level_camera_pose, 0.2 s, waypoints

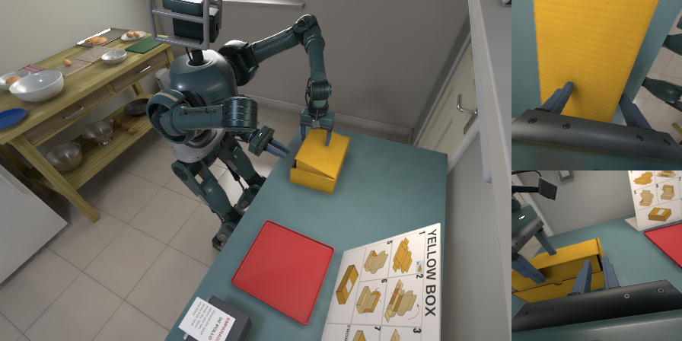R 58 628 668, 84 27 -46, -49 1 -87, 20. L 182 647 752, 3 100 0, -89 3 45, 84. Base. Camera 755, -5 73 68, 100 7 0
R515657417584527454451501413020 L545662438503600500411503545084 B500500500

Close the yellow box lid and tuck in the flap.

R515657417584528453451502413020 L544666439502600502411501546088
